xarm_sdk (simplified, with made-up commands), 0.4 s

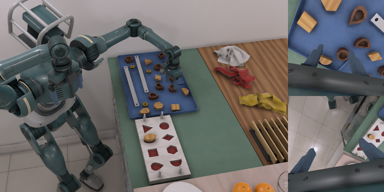R 325 -136 443, 0 0 -100, 0 100 0, 110. L 397 493 102, 0 -1 -100, -94 34 -1, 62. Base. Camera 1082 -656 1239, -44 58 -68, 79 61 0
right.set_servo_cartesian([325.2, -135.9, 442.6, 180.0, 0.0, 180.0])
right.set_gripper_position(850)
left.set_servo_cartesian([396.5, 492.8, 102.3, -179.6, -0.6, -109.7])
left.set_gripper_position(483)
base.move(0.0, 0.0, 0.0)

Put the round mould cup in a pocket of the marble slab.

right.set_servo_cartesian([324.9, -135.5, 442.6, 180.0, 0.0, 180.0])
left.set_servo_cartesian([377.5, 550.2, 58.6, -179.7, -0.5, -106.4])
base.move(-0.1, 0.0, 0.0)
